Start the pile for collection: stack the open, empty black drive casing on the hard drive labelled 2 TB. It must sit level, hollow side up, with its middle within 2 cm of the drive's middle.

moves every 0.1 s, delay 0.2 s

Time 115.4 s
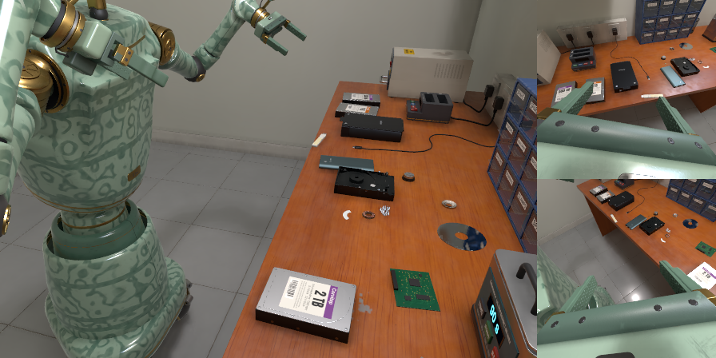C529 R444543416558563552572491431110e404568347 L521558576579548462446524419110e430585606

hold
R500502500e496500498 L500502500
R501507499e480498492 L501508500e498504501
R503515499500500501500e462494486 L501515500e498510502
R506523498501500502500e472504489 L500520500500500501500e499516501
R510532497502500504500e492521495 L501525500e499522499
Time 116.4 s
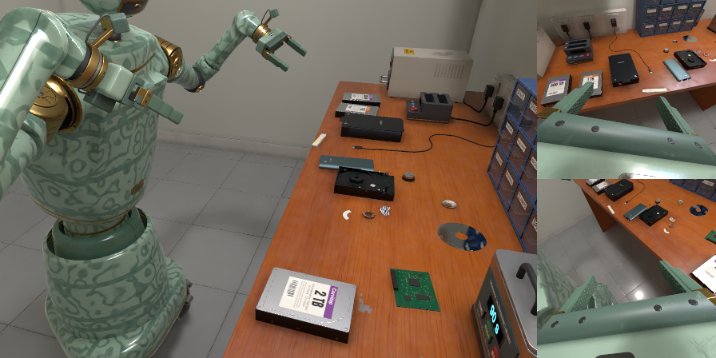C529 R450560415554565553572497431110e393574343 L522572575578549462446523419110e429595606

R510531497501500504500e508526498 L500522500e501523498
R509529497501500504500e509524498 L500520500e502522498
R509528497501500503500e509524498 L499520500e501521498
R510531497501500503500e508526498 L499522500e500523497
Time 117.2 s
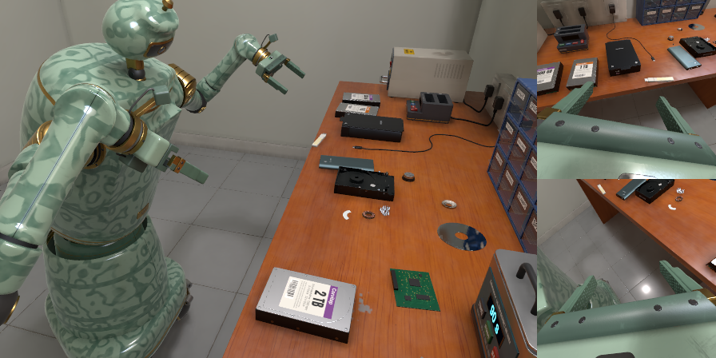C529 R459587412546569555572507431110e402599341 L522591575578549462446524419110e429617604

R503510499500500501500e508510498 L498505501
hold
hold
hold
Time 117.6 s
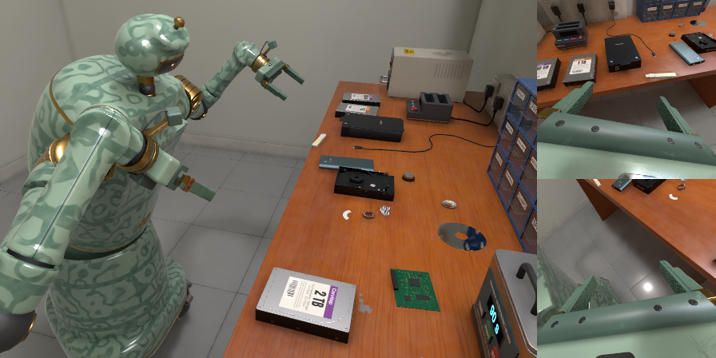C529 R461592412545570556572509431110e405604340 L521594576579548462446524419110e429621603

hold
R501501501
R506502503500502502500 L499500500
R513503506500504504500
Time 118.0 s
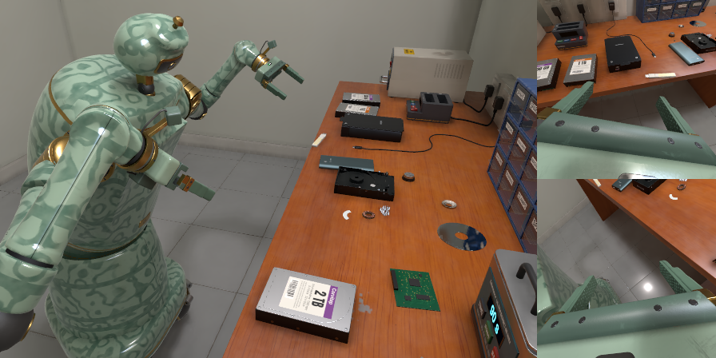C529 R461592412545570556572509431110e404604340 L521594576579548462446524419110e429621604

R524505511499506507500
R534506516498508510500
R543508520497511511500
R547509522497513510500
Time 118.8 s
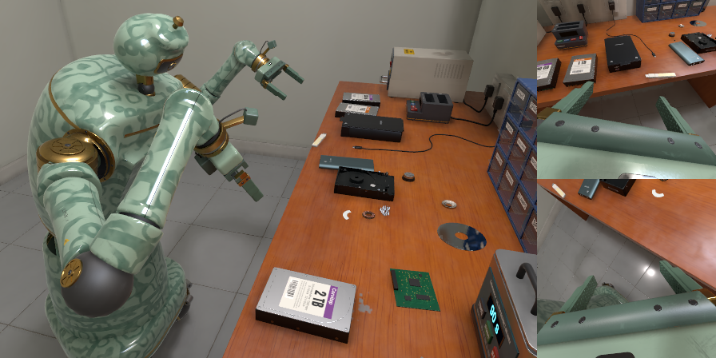C529 R488598424539583541549519415110e438596349 L521594576579548462446524419110e429621603

R549507524495515504500
R549506525495516503500
R549506525495516501500e534487543
R549505525494516500500
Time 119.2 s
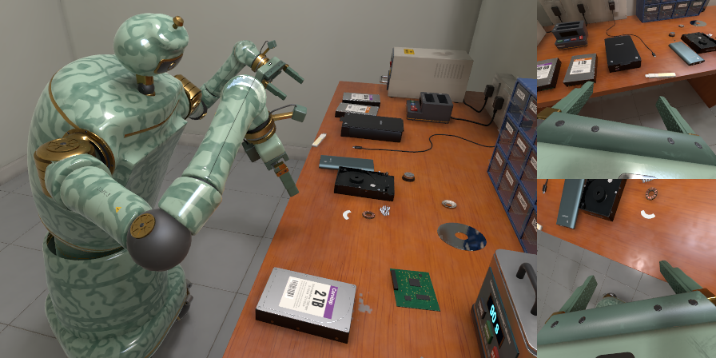C529 R512602436539589524524515404110e461587367 L521594576579548462446524419110e429621603

R548505526495516499500e525481546
R547505527495517498500e521477549
R548505527495517497500e517475553
R548506527495517497500e514479559
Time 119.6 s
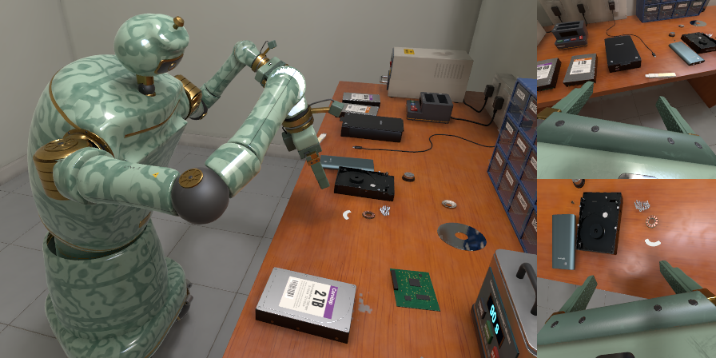C529 R533604447542591506500507400110e472579387 L521594576579548462446524419110e429621604

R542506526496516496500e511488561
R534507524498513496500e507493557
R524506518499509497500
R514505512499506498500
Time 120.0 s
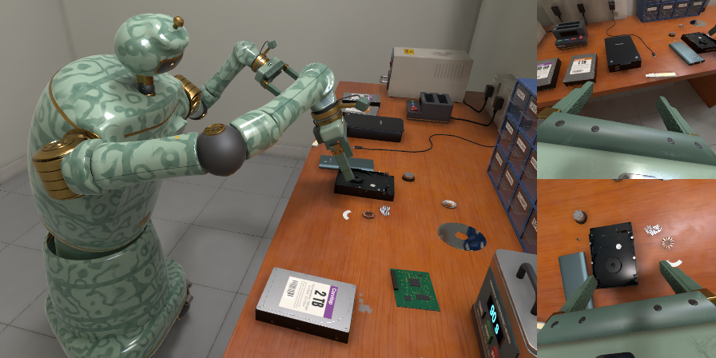C529 R550607456544589491480501402110e476573406 L521594576579548462446524419110e429621604

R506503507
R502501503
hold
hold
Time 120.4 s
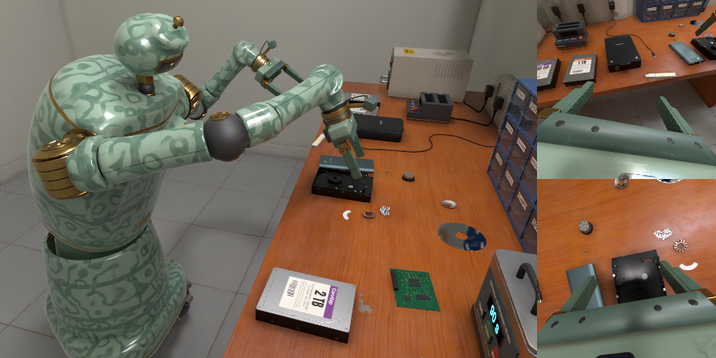C529 R555609460545588487473500404110e476572421 L521594576579548462446524419110e429621603

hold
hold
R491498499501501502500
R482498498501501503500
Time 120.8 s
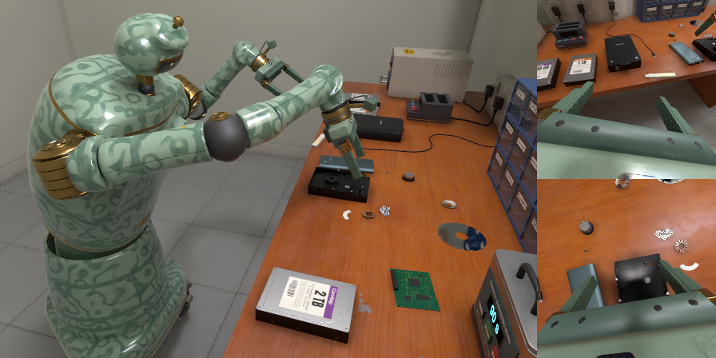C529 R555609460545588487473500404110e476573421 L521594576579548462446524419110e429621603

R475498497502502505500
R473500497502502506500
R477501498501502505500
R482501499501501503500
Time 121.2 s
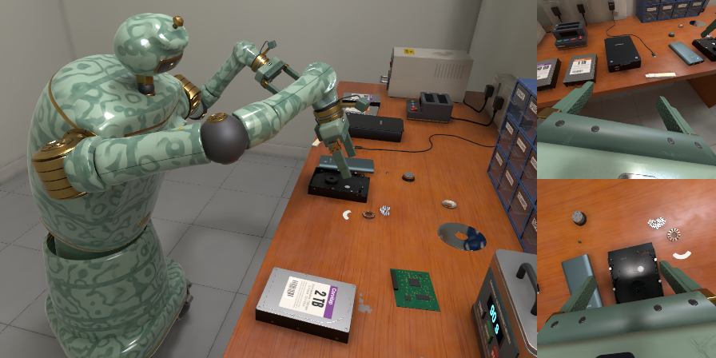C529 R546608460540591488471501404110e476571414 L521594576579548462446524419110e429621603

R490500499
R496500499
R499500500500500501500
hold
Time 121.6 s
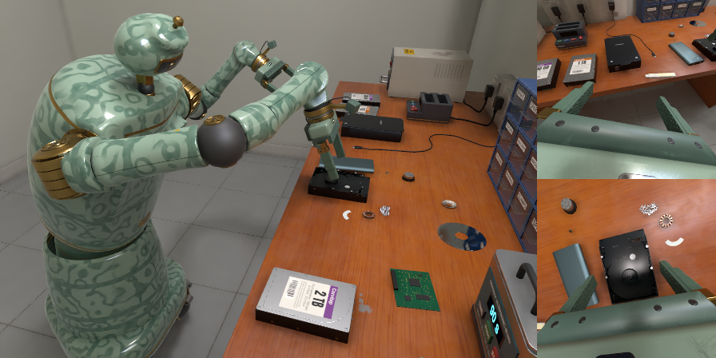C529 R542609459537592489470501405110e476570410 L521594576579548462446524419110e429621603

hold
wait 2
R500499501
hold
R499498501
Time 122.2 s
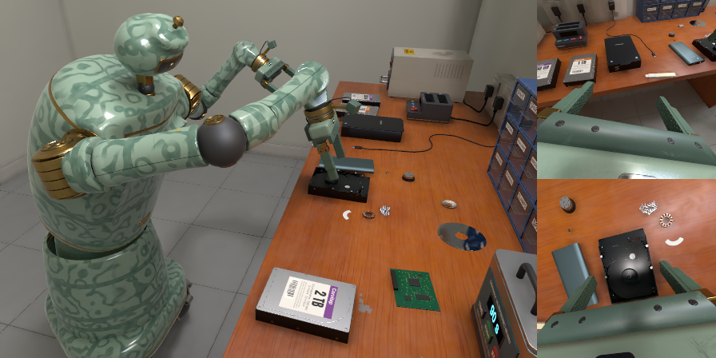C529 R542609459537592489470500405110e476570410 L521594576579548462446524419110e429621603

hold
R499499500
hold
R501503499
R502508498
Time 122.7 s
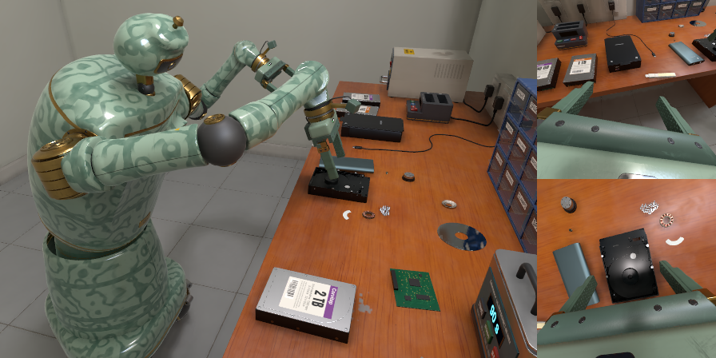C529 R541609460537592489470500405110e476570411 L521594576579548462446524419110e429621603

R504514497
R505517497
R506516498
R506515498
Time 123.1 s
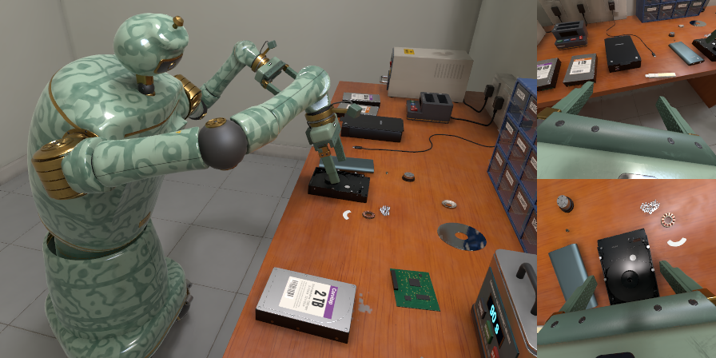C529 R543612459537592489470500405110e476572410 L521594576579548462446524419110e429621603

R505512498
R503510499
R502507499
R501503499
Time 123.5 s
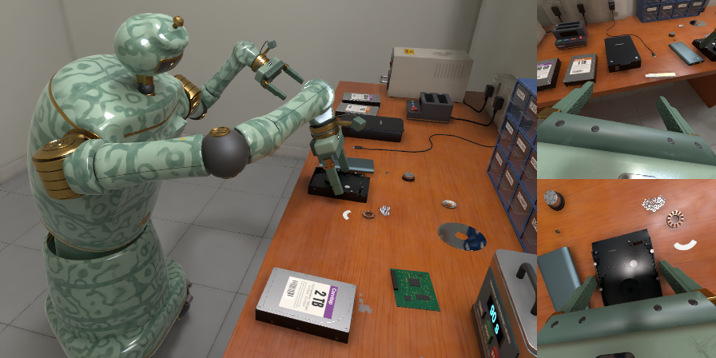C529 R545619458536592489470500405110e477577411 L521594576579548462446524419110e429621603

R500501500
R500500500500499500460
R500500500500499500460
R500500500500500500460
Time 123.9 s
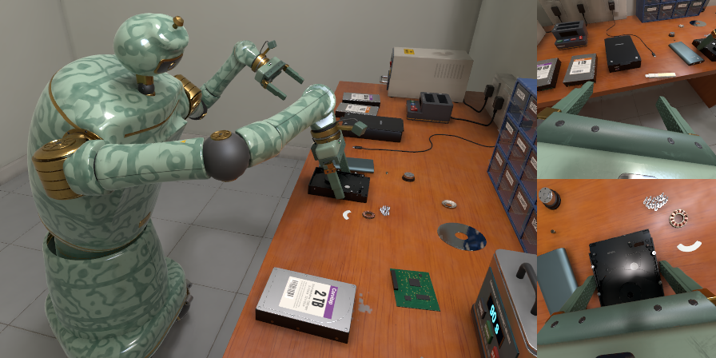C529 R546621458537592489470500405110e477578411 L521594576579548462446524419110e429621603

R500500500500500500490
R499500500500500500490
R499500499500500500490
hold
R500500500
R500500500
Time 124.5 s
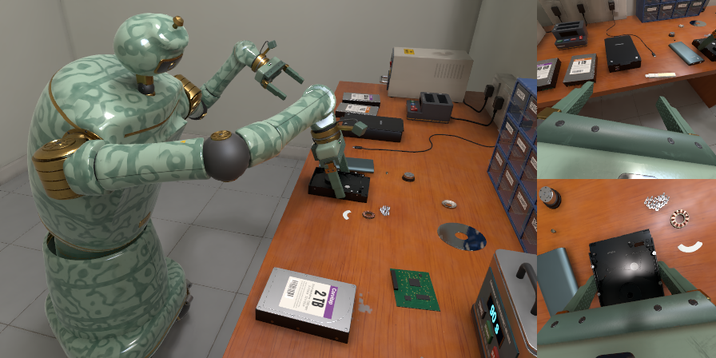C529 R546621458537592489471500404101e477578411 L521594576579548462446524419110e429621603

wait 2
R498490496
R497479490
R493472479
R488472468
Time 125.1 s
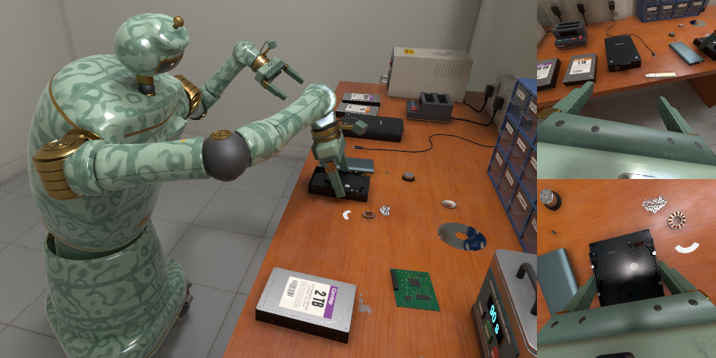C529 R546618456537592489471500404101e477576409 L521594576579548462446524419110e429621603

R486476458
R485481453e487493456
R484485451
R484489450
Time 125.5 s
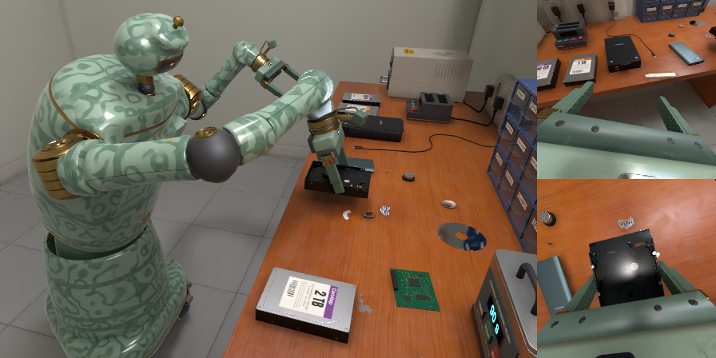C529 R541608439537592489471501404101e472570392 L521594576579548462446524419110e429621603

R483490449
R483492449
R484494449
R483496449
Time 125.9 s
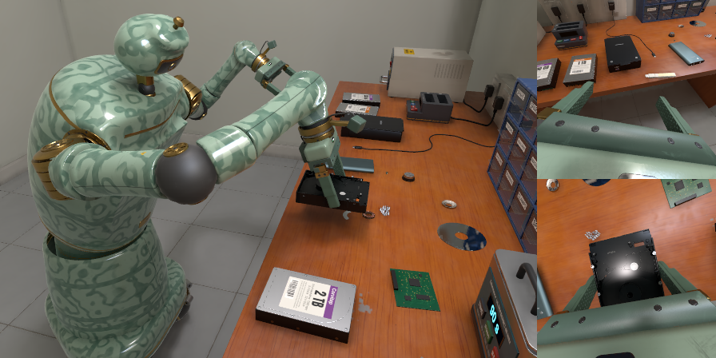C529 R535604421537592489471501404101e466570378 L521594576579548462446524419110e429621603

R483497449
R484498450
R484499449
R483501450
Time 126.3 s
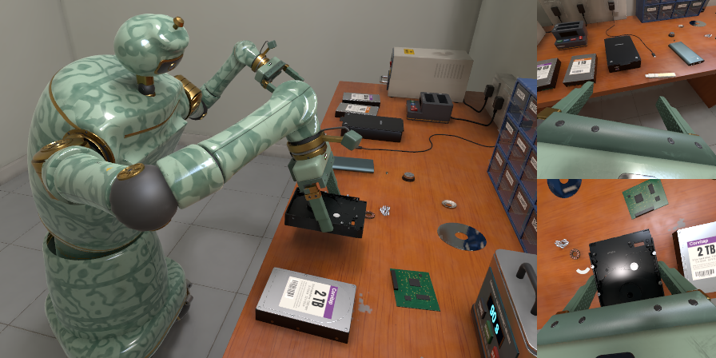C529 R527603396537592489471500404101e451571359 L521594576579548462446524419110e429621603

R483503450500501500500
R484504451
R486506455
R487507461
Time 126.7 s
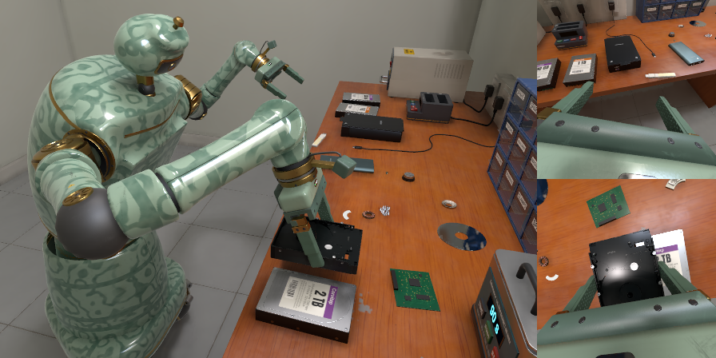C529 R521605377537592489470501405101e441573351 L521594576579548462446524419110e429621603

R490507471
R493506481
R497504490
hold
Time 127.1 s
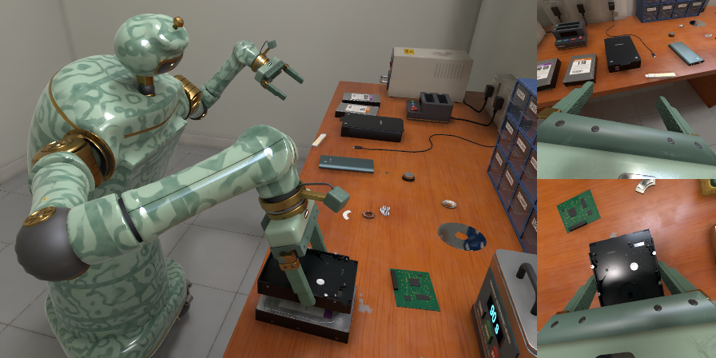C529 R516609361537592489470500405101e430577345 L521594576579548462446524419110e429621603

R499498500
hold
hold
hold
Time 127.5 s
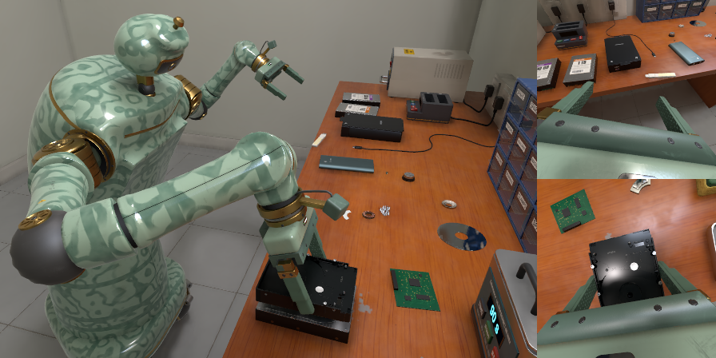C529 R516609360537592489470500405101e430577345 L521594576579548462446524419110e429621603

R500504501
R500508502
R500510502
R499508501
R499506501
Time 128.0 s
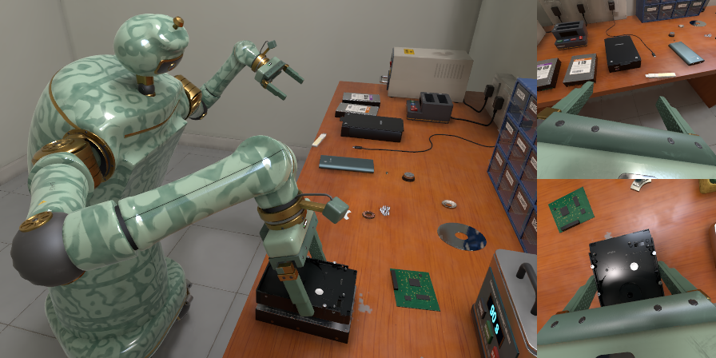C529 R516612361537592489470500405101e430579344 L521594576579548462446524419110e429621603

R499504500
hold
hold
hold
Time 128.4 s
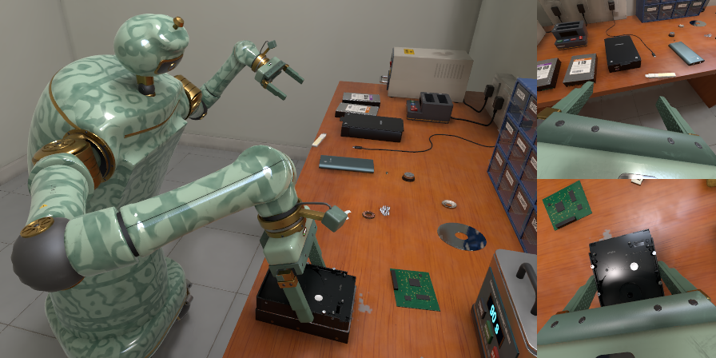C529 R516615361537592488470500405101e429580344 L521594576579548462446524419110e429621603

R500500501500500501510
hold
hold
hold
R497495500
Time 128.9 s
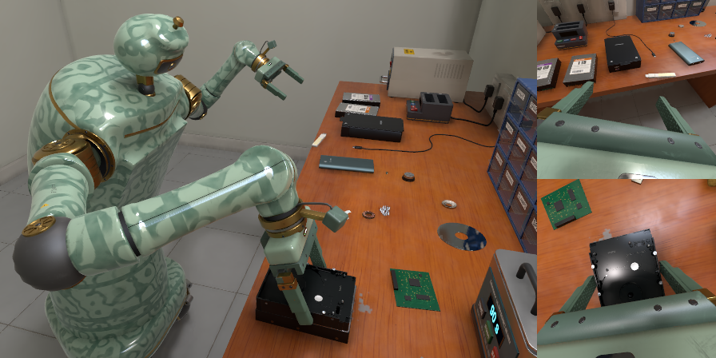C529 R516615361536593488470500405110e430580344 L521594576579548462446524419110e429621603

R494487501
R491477503500500499500
R488468504
R486464504500500498500
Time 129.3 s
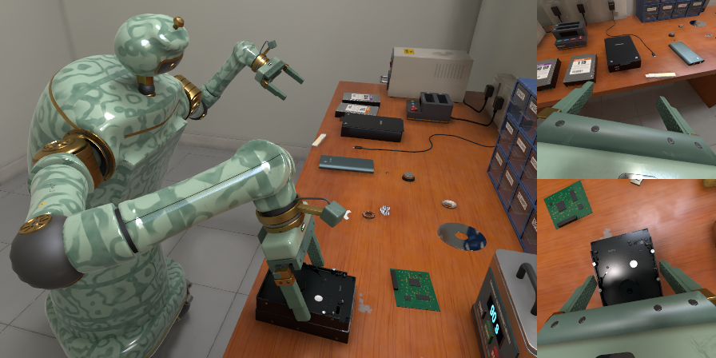C529 R514610361537592488470500405110e428578344 L521594576579548462446524419110e429621603

R486463504499500496500
R488467504498500496500
R490473503499500497500
R493482502
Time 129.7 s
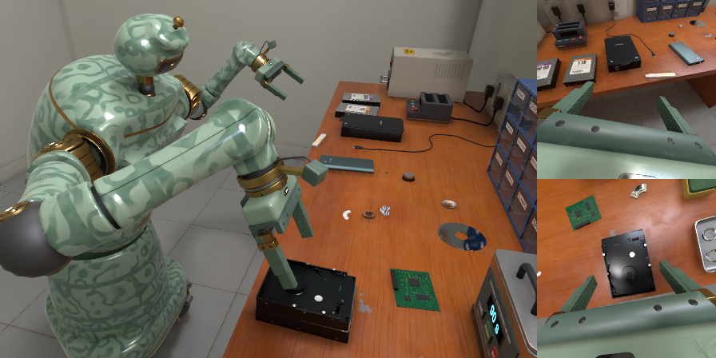C529 R509595363541590487470500405110e425572344 L521594576579548462446524419110e429621603

R497492501500500499500
hold
hold
hold
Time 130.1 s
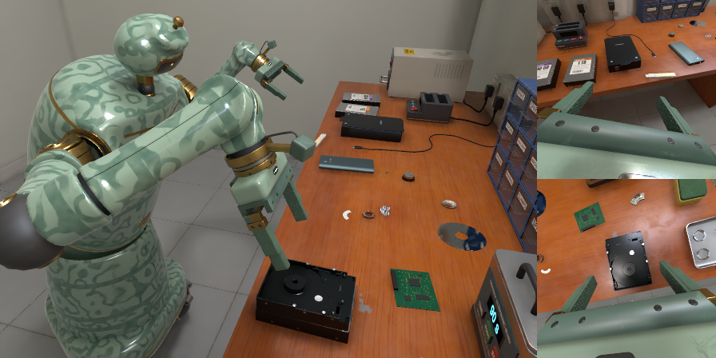C529 R507590364543590487470500405110e424571344 L521594576579548462446524419110e429621603

hold
hold
hold
hold
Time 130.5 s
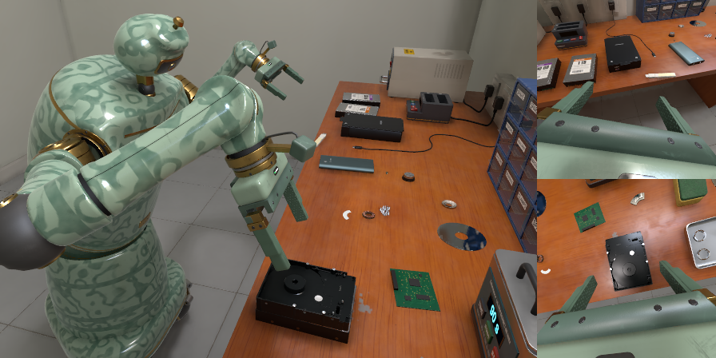C529 R507590364543590487470500405110e424571344 L521594576579548462446524419110e429621603

hold
hold
hold
hold
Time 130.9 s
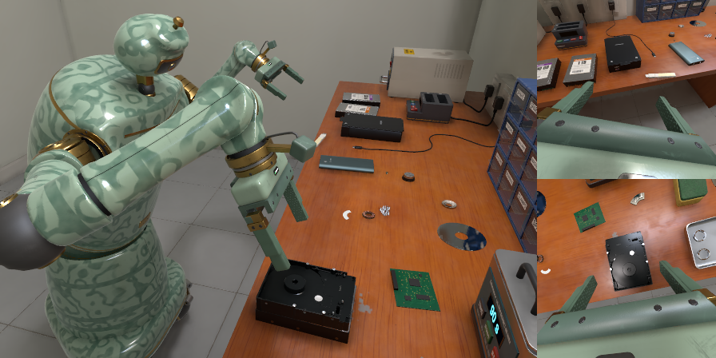C529 R507590364543590487470500405110e424571344 L521594576579548462446524419110e429621603

done
